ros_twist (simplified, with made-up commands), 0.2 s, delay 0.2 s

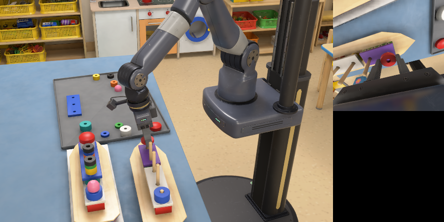R 479 190 120, -17 2 -99, -14 -99 1, 40. Base. Camera 794 1232 865, -29 -81 -51, -94 34 0

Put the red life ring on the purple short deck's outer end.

twist: {linear: {x: -0.003, y: 0.001, z: -0.039}, angular: {x: 0.00, y: 0.00, z: 0.00}}
gripper: {position: 0.030}
cmd_vel: {linear: {x: 0.000, y: 0.000}, angular: {z: 0.00}}
